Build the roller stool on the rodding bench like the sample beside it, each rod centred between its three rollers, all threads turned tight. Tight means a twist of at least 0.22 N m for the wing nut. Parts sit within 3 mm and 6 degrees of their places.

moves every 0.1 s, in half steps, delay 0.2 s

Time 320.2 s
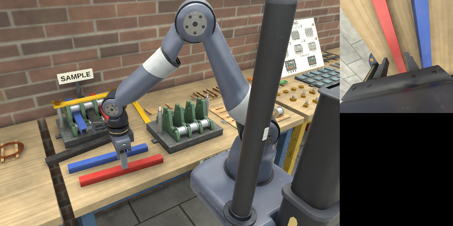C529 R459650423501600500459500591047e517529419

hold
R502514499
R501528502
R501532502
R503528501
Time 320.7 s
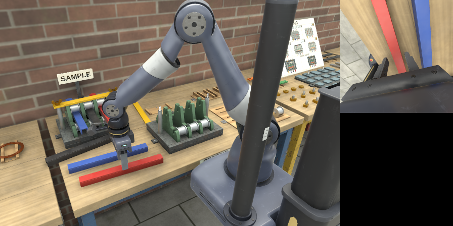C529 R459652423501600500459500591047e516529419

R503522501
R503516501
R501508502
hold
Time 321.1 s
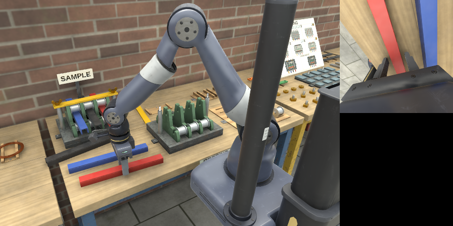C529 R459658423501600500459500591047e512532419

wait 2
R502498499500500500460
R502498499500500500460
R502500499500500500460
R503500501500500500462
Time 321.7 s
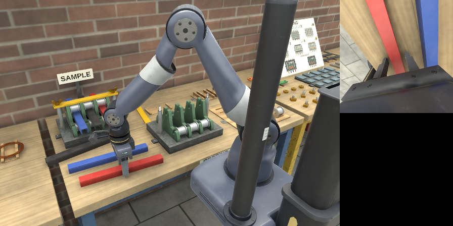C529 R459659423501600500459500591047e511533419

hold
hold
R503488501500498500500
R503468501500496500500
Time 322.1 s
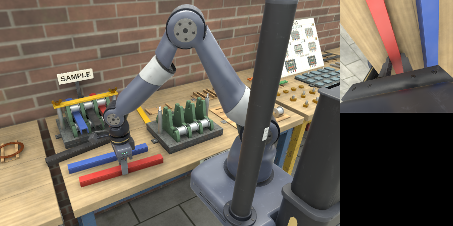C529 R459659423501600500459500591028e511533419

R503440501499488503500
R505414502499476503500
R510400507500468500500
R514398511500466500500
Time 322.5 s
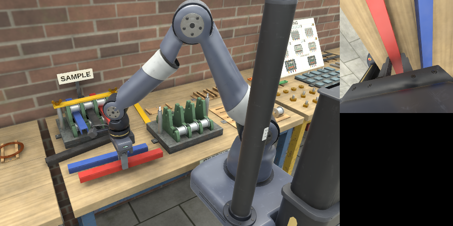C529 R460650423500600500452500588028e516530419

R524400518500464500500
R531402523500464500500
R541410532500464500500
R551422540500464500500
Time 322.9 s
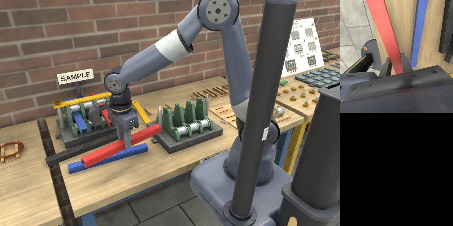C529 R463629426501600500430500572028e530522419

R561432547500464500500
R565446551500464500500
R571458558500464500500
R577472562500464500500
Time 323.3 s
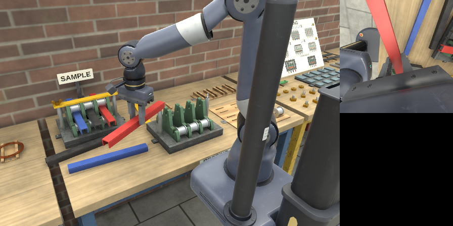C529 R474613436500600500413500549028e547516419

R580482564502464499500
R580492564502464499500
R580498564500464500500
R580502564500464500500
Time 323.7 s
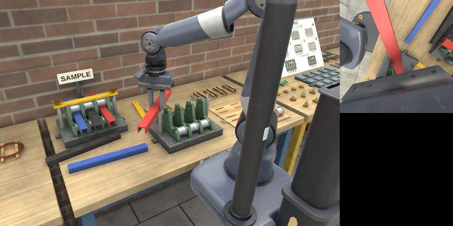C529 R491608449500600500403500523028e560514418

R578504565503464501500
R578506565502464499500
R581506566502464499500
R579506567502464499500
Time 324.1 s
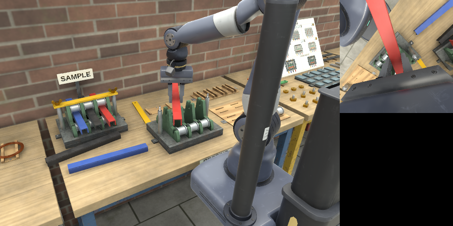C529 R508609463499600500400499494028e567514415

R577508564502466499500
R574514561502466499500
R564520552502470499500
R547528540502476499500
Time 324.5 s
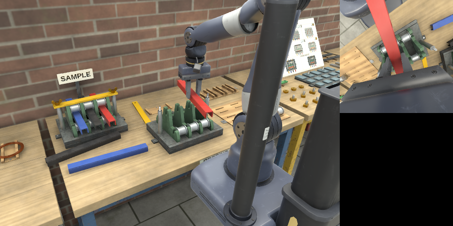C529 R524611477499600500406499467028e567514414

R531530525501482497500
R517530514501488497500
R507522506500494500500
R501508502
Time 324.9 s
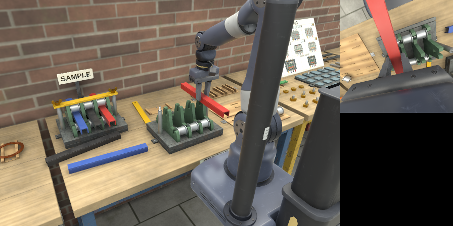C529 R533618485500600500413500451028e565514419

hold
hold
R502496499
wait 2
R499498498
hold
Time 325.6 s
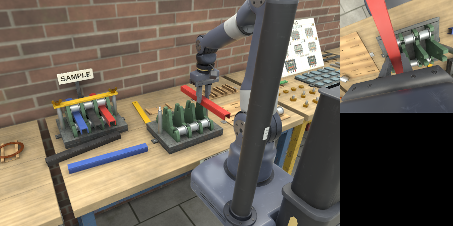C529 R534621485500600500414500450028e564514421

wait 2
R502498499
R503506497
R502522499
R500536500
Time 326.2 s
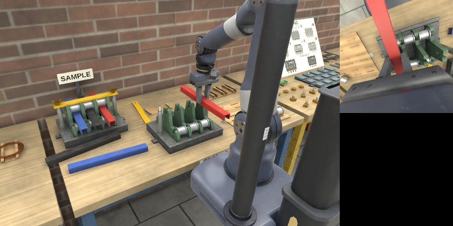C529 R533621485500600500414500450028e564514421

R500542500
R502542499
R502536499
R502528499
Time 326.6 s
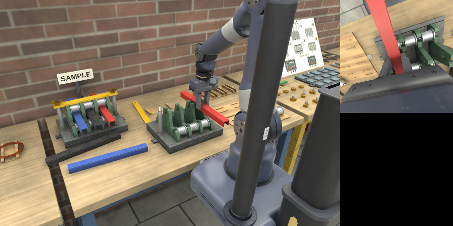C529 R533629485500600500414500450028e561515426

R500522500
R500516500
R502510499
R502508499
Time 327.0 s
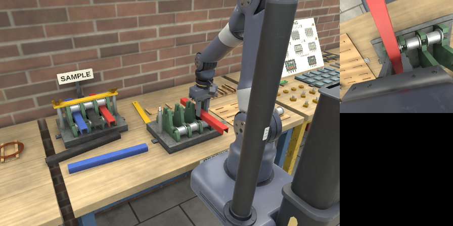C529 R533637485500600500414500450028e559516432

hold
hold
hold
R502500499502500499514
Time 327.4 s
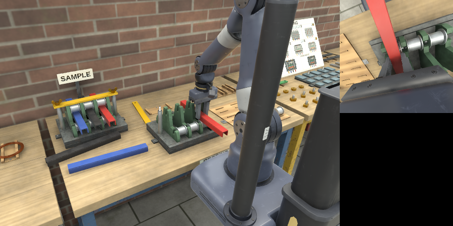C529 R533639485500600500414500450028e558516434

hold
hold
hold
R507500490
R517500475
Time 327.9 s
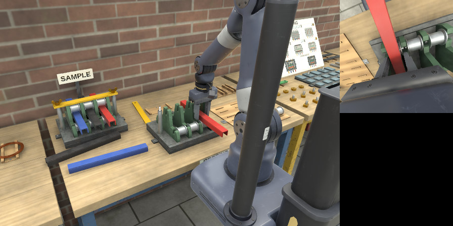C529 R534639485500600501414501450042e558516434

R527498457
R535498442
R534498440498500501500
R530500446
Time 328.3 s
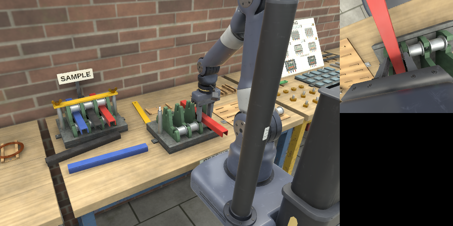C529 R537639480500600501414501450042e560515430

R526500455
R523500463
R515500475
hold
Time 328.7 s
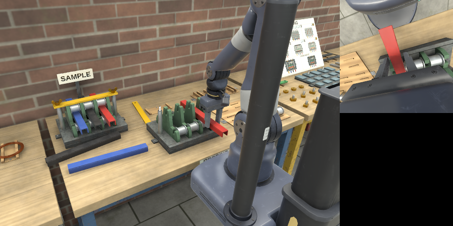C529 R543639468500600500414500450042e565514419

hold
hold
hold
hold
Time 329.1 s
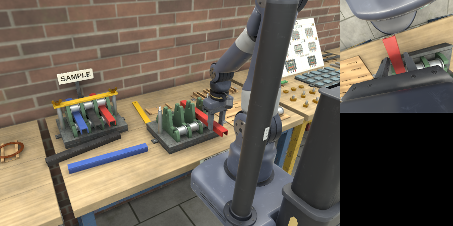C529 R545639465500600500414500450042e566514416

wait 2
R500498500500500500460
R500498500500500500460
R501500502500500500464
R501500502
hold
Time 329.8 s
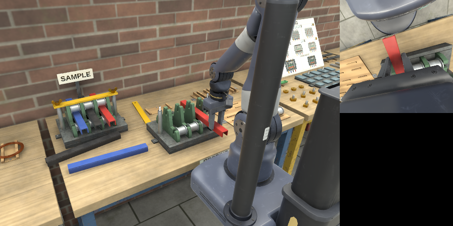C529 R545639465500600500414500450028e566514416

hold
R495498509
R487498524
R481496535
